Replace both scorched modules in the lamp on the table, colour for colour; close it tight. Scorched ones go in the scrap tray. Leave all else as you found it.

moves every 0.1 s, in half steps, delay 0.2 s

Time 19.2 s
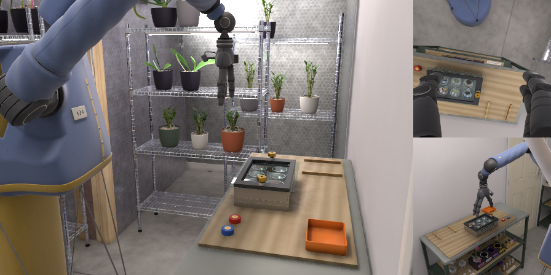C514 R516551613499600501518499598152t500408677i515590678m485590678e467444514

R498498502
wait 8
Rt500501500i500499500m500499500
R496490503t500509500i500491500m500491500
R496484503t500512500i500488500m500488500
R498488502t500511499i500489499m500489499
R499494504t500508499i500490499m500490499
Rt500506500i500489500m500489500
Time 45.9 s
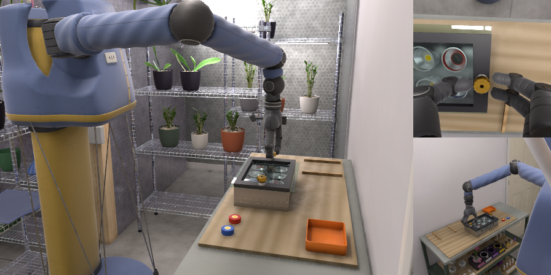C514 R559606603500600501555499583033t500471658i515527660m485527660e489487526

R498496502498596498500
R499496504500594498500
R498500502500578500500e500524498
R498498500500542500500
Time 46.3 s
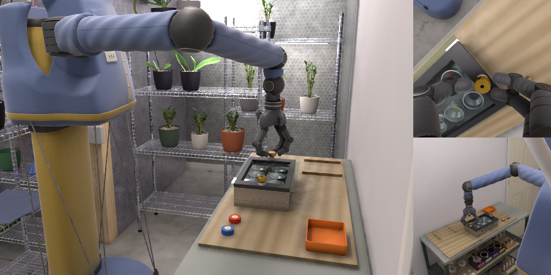C514 R559606603500600500594500534033t500471658i515527660m485527660e489493525

hold
hold
hold
Rt500507500i500493500m500493500
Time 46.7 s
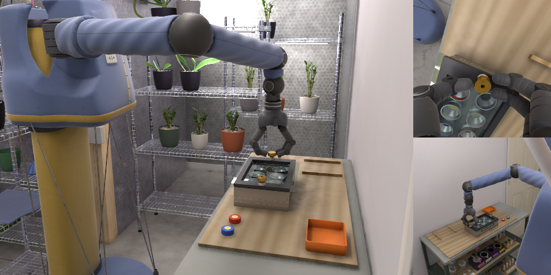C514 R559606603500600500600500507033t500471658i515527660m485527660e488494525

Rt500513500i500488500m500488500
Rt500501500i500499500m500499500
Rt500500499i500501499m500501499
Rt500503496i500499497m500499497
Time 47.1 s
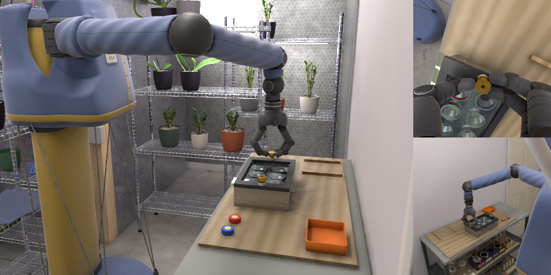C514 R559606603500600500600500507023t500476659i515521661m485521660e488494525

Rt500507496i500495497m500495497
Rm500496498
Rt500508497i500494499m500495499
R500496502500486500500t500508497
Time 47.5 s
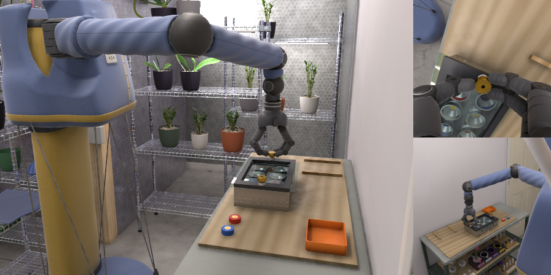C514 R559606603500600500600500507020t500478657i515519658m485520658e488494525

R500496502500448500500t500508497m500495499
R500496502500416500500t500509497m500495499e504480507
R500496502498404500500t500509496i500495498m500495498
R501496504500404500500
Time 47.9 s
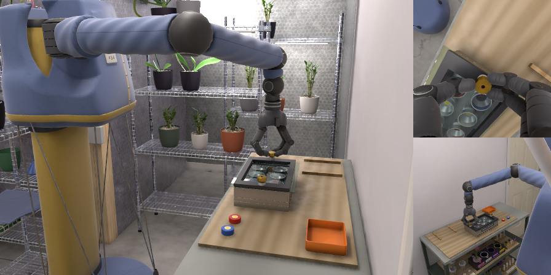C514 R559606602500600500591500541017t500478658i515518659m485519659e489491526

R501496504500402502500e504476507
R501496504500404500500
R501496504500402500500
R499496504498402500500e507476515
